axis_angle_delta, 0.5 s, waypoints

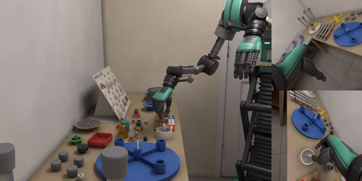R 471 -381 110, 1 1 -100, 99 -15 1, 14, tips 15 26 124, 15 67 125, 6 43 74, -10 40 67, -22 39 60. L 495 -39 344, 0 0 -100, -100 0 0, 96, tips 15 12 123, 21 -106 124, 4 -106 125, -13 -107 122, -28 -104 102. Base. Camera 1491 199 508, -79 -57 -23, -58 81 -2

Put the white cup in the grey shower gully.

right position: -0.7 -0.2 -3.4; rotation: -0.36 0.93 0.02 0.5; gripper: 1.3; thumb: 0.0 0.2 0.0; index: 0.0 -0.1 0.0; middle: 0.0 0.0 0.0; ring: 0.0 0.0 0.0; little: 0.0 0.1 0.0
left position: 0.0 0.0 0.0
base: 0.0 0.0 0.0
